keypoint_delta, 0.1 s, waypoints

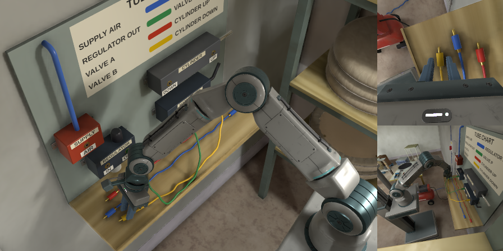R -195 1146 666, -26 95 -17, -55 0 84, 25. Base. Camera 1179, -1 75 66, 100 1 0

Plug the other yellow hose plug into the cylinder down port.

R500512500500500500500500500 B500500500
